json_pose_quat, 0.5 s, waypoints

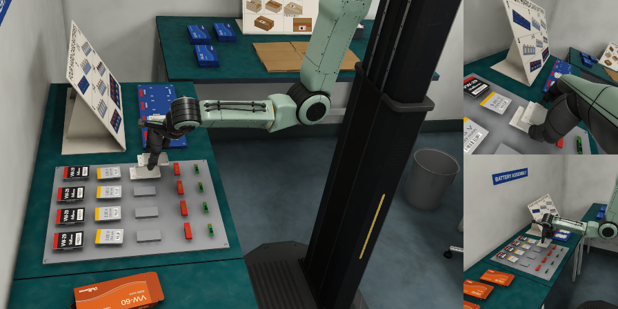R 541 -71 63, 26 1 -97, 0 -100 -1, 32, tips 20 20 149, 20 89 150, 8 53 80, -14 50 71. Base. Camera 628 1054 911, -23 -77 -59, -97 21 9
{"arm": {"position": [0.541, -0.071, 0.063], "rotation": [0.004, -0.992, -0.001, -0.129], "gripper": 0.032, "thumb": [0.020, 0.020, 0.149], "index": [0.020, 0.089, 0.150], "middle": [0.008, 0.053, 0.080], "ring": [-0.014, 0.050, 0.071]}, "base": [0.000, 0.000, 0.000]}

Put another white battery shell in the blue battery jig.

{"arm": {"position": [0.508, -0.259, 0.062], "rotation": [0.003, -0.992, 0.003, -0.129], "gripper": 0.017, "thumb": [0.020, 0.026, 0.148], "index": [0.020, 0.085, 0.149]}}
